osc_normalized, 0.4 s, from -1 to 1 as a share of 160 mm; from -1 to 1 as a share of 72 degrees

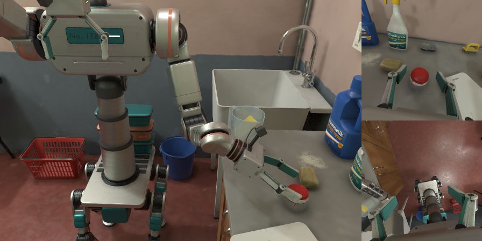R 417 40 395, 0 0 -100, 0 -100 0, 144. L 554 658 80, 20 87 -44, 97 -22 0, 91. Camera 1204 361 661, -86 -3 -50, -4 100 0

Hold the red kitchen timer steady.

[0.000, 0.000, 0.000, 0.000, 0.000, 0.000, -1.00, 0.001, 0.048, -0.275, 0.052, -0.010, 0.003, -0.18]
